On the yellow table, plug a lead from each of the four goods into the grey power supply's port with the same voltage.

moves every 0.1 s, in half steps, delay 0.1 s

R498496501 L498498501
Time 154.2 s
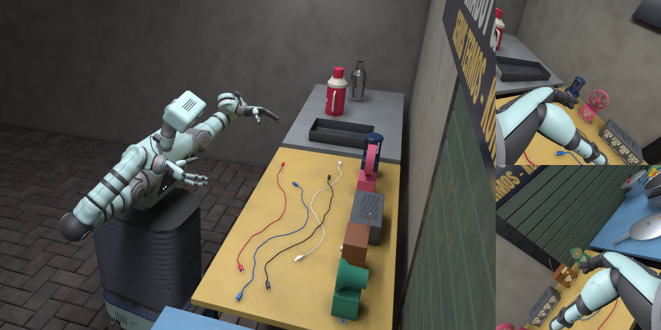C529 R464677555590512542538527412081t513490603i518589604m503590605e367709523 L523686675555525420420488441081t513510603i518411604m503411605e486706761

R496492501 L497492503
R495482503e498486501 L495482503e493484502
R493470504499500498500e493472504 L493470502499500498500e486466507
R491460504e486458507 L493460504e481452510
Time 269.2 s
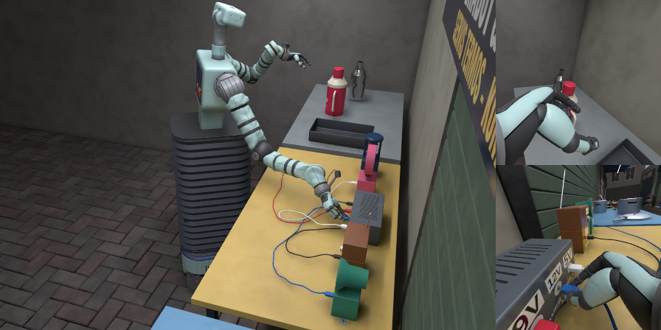C529 R592748589571564470461500408004t513526605i514546606m506537553e518725676 L580671824571553454445501416032t513491604i512430605m505463562e507700869

Rt502515495i502484494
Rt503516494i503483492
Rt503518493i504480491
hold
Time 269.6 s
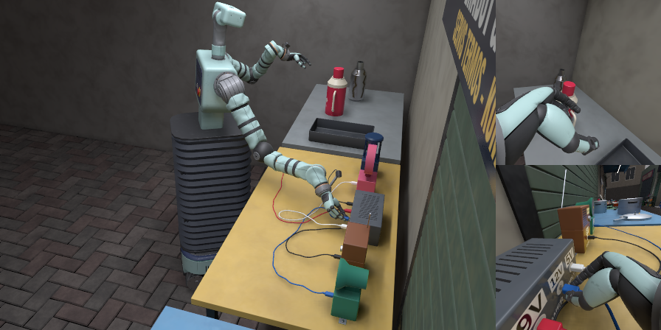C529 R593748589571564470461500408003t512527604i513547606m506537553e519724676 L581671824571553454445501416032t513491604i512430605m505463562e507700869

Rt503517494i503481491
hold
Rt503519493i504479490
R504498499t505529486i507470482
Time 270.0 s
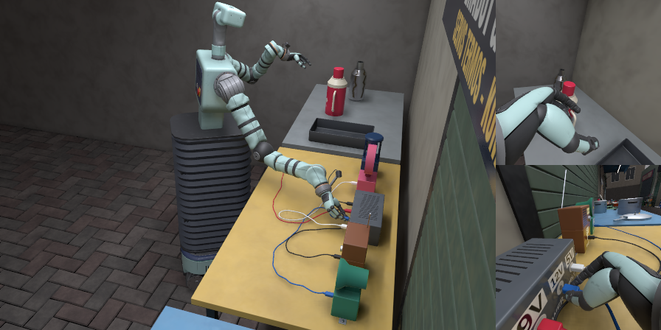C529 R593748589571564470461500408002t513527604i513547606m506537553e519724676 L581671824571553454445501416032t513491604i512430605m505463562e507700869

R507498498t505532483i507467479
R511498499t506533483i508466479
R516500500
R518500501t507531484i508465478
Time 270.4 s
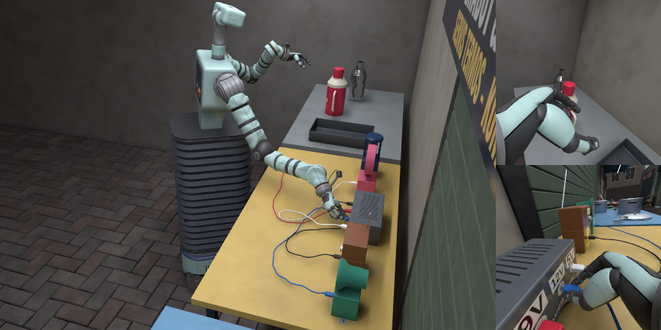C529 R594748589571564470461500408001t511528603i513547606m506537553e519724676 L580671824571553454445501416032t513491604i512430605m505463562e507700869

R520500501
R518500503
Rt506531484
hold
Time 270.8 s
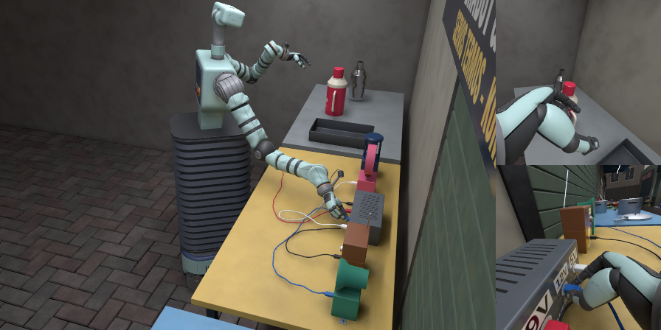C529 R595748589571564470461500408001t511529603i513548606m506537553e521723675 L580671824571553454445501416032t513491604i512430605m505463562e507700869

hold
R506502500t505528486i507466479
R500502500t505525489i507469483
R498500500t504523490i506472485
R496500499t503521492i505473487
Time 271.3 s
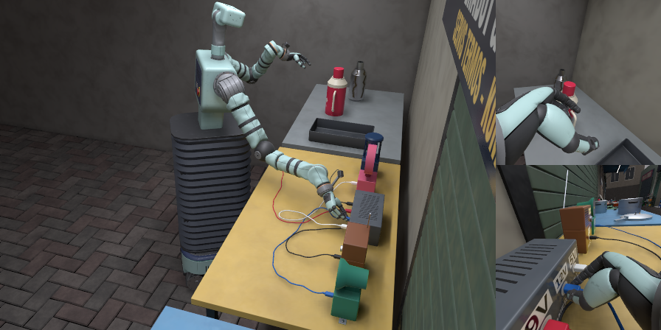C529 R595748589571564470461500408001t511529603i513548606m506537553e520723676 L580671824571553454445501416032t513491604i512430605m505463562e507700869

R496500499t503520492i505475488
Rt503519493i505477489
Ri504478490
Rt502519493
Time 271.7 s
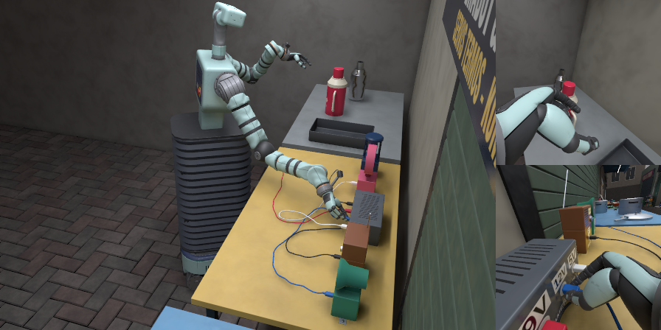C529 R594748589571564470462500408002t512527604i513547606m506537553e520723676 L581671824571553454445501416032t513491604i512430605m505463562e507700869

Rt501515495i503484493
R498498501t500505499i501494498
R498496501t500499500i500501500
Rt500499500i500501500
R498494501t500499500i500502500
R491486504500498500500t500498500i499502500
R479476509500496500500t500495499i499507499m500500501
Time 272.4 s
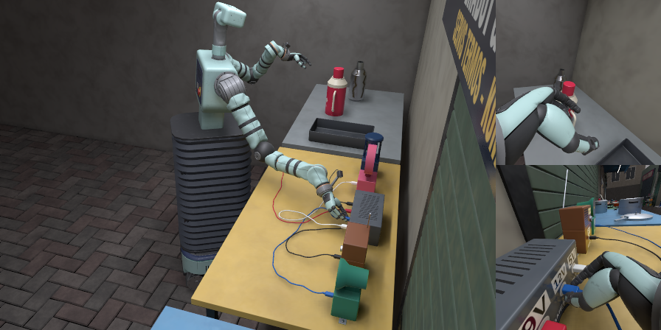C529 R594748589571564470462500408006t512525604i513549606m506537553e519724676 L581671824571553454445501416032t513491604i512430605m505463562e507700869

R462462527500486500500t500490500i499512499m500500502e454528511
R450450551500474500500t501486500i500516499m500499506e429538513
R448456575500460500500t501487501i500515500m500499504e409540516
R450470592500450500500t500492500m499500505e396534511
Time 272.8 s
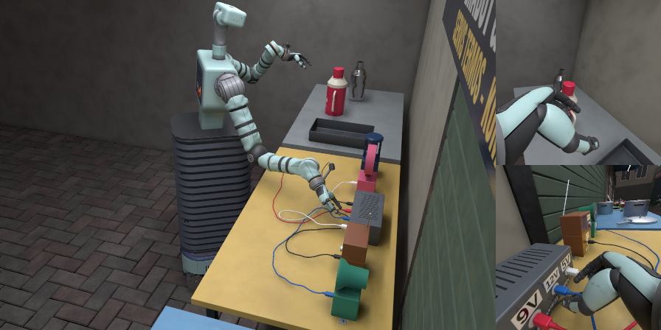C529 R587741595573564478472500404020t512516604i512560605m506537555e510729678 L581671824571553454445501416032t513491604i512430605m505463562e507700869

R456482598500446498500t500498500m499500505e390524503
R460488599500446498500i500501500e392512495
R460492601502444500500
R460494601502444500500
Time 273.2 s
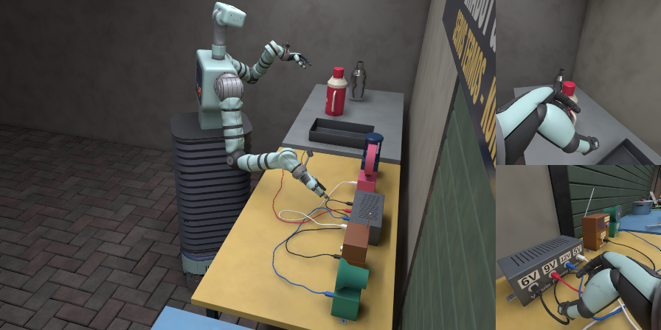C529 R577737617576564507509499400031t513509604i513570605m505536562e486735680 L581671824571553454445501416032t513491604i512430605m505463562e507700869

R460496599502444499500
R462496600502444499500
R462496600502444499500
R462498600502444500500
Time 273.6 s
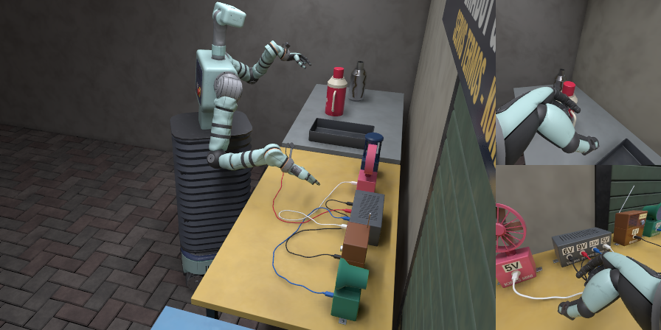C529 R569736640567564537549499413031t513509604i513570605m505536562e465732677 L581671824571553454445501416032t513491604i512430605m505463562e507700869

R464498600502444500500e446470478
R464500602502446499500e459474483
R464504600502446500500e466476481
R464508600502444500500e479480478
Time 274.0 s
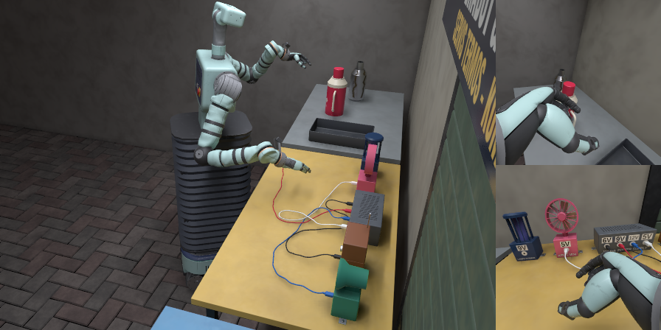C529 R560736663547564561579499439031t513509604i513570605m505536562e453726673 L581671824571553454445501416032t513491604i512430605m505463562e507700869

R464510600502444500500e488484481
R464514600502446500500e498490483
R466520601502446500500e505496487
R469524597502446500500e518500488
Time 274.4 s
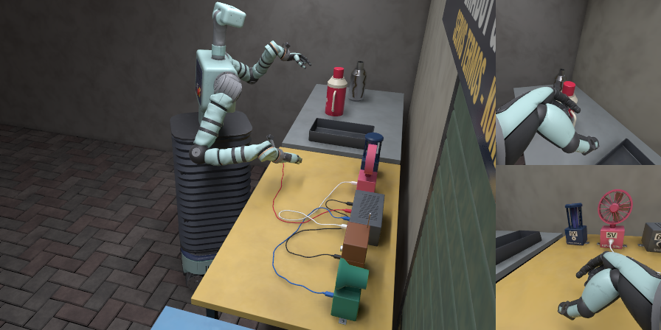C529 R552739686518564574597500476031t513509604i513570605m505536562e449723670 L581671824571553454445501416032t513491604i512430605m505463562e507700869

R475528582502454500500e523504491
R479530565502464500500e523508498
R487526542502474500500
R494520523500486500500
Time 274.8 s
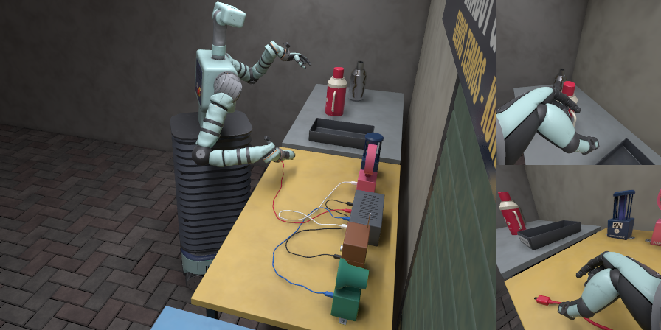C529 R546746705492564577600500510031t513509604i513570605m505536562e453724669 L581671824571553454445500416032t513491604i512430605m505463562e507700869

R496510509
R498502501500498500500
hold
hold
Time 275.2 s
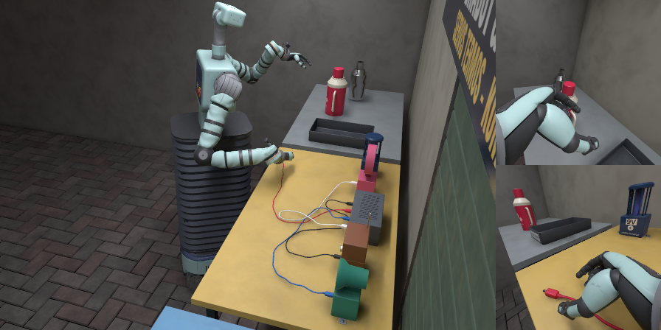C529 R545749708487563576599500517031t513509604i513570605m505536562e455725669 L581671824571553454445501416032t513491604i512430605m505463562e507700869

hold
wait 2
R499498498
hold
hold
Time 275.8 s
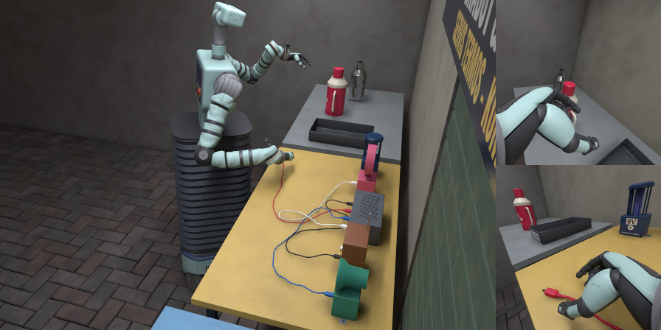C529 R545749707487563576599500517031t513509604i513570605m505536562e455725669 L581671824571553454445500416032t513491604i512430605m505463562e507700869

hold
R499498506t500505500i500495500
R497502514500502500500
R494508523t500505500i500495500
R492510531500502500500t500504500i500495500
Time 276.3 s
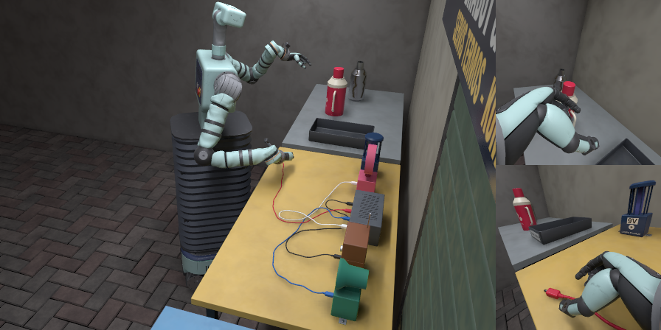C529 R545750709488563576599500516025t513513604i513565605m505536562e455725670 L581671824571553454445501416032t513491604i512430605m505463562e507700869

R492512533t500504500i500495500
R492516531500502500500t500504500i500494500e491512535
R494516525t500504500i500494500
R496512517t500504500i500494500
